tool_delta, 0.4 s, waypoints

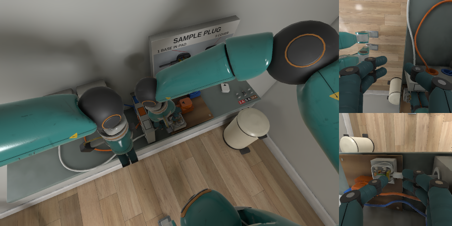R 26 563 274, 26 96 13, -87 28 -40, 24, tips 0 -21 145, 12 20 147, -12 20 146. L -100 480 139, 1 100 -1, -40 1 92, 30, tips 0 24 146, 12 -23 146, -12 -23 146. Base. Camera 633, 4 88 48, 100 -5 0

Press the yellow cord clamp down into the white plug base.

R500505517500500501499t500501500i500500499m500500500 L500500500500500500501t500500500i500500500m500500500 B500500500
